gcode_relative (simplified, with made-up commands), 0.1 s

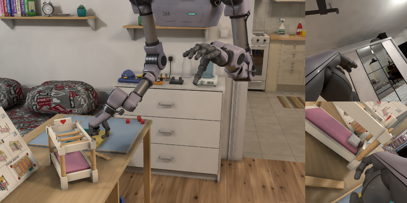R 313 -297 65, -2 -3 -100, 80 -60 0, 15, tips 16 26 108, 23 68 110, 5 43 74, -11 40 66, -27 38 60. L 476 232 478, 80 -27 -54, -56 -1 -83, 96, tips 15 12 123, 26 -105 124, 5 -106 125, -16 -106 122, -40 -102 103. Base. Camera 1448 641 679, -83 -47 -28, -49 87 0

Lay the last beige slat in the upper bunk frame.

T1 G91 G1 X5.9 Y9.7 Z-7.1 A0.0 B-0.1 C3.6 S15.0
